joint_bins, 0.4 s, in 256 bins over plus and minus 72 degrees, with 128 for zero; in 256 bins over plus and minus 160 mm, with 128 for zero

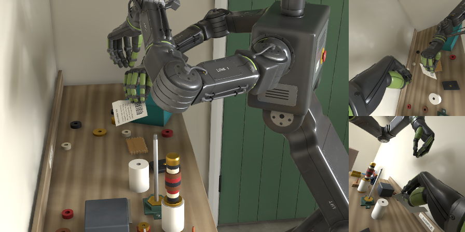R joints 75 23 -93 89 -12 25 96, 421 150 222, -17 71 -69, 12 71 70, 0, tips 16 39 124, 23 50 125, 4 51 125, -12 47 122, -27 49 109. L joints 107 69 -76 123 93 -78 30, 414 230 372, 1 -1 -100, -90 45 -2, 0, tips 15 -41 124, 21 -51 126, 4 -50 125, -13 -51 121, -27 -53 109. Torso joints 454. Base. Camera -233 1524 933, 33 -83 -45, -93 -37 0

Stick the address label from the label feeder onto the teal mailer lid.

125 148 133 133 130 138 123 0 128 128 128 128 128 128 128 128 128 128 128 128 128 128 128 124 108 120 125 113 137 143 0 128 128 128 128 128 128 128 128 128 128 128 128 128 128 128 128 128 128 128
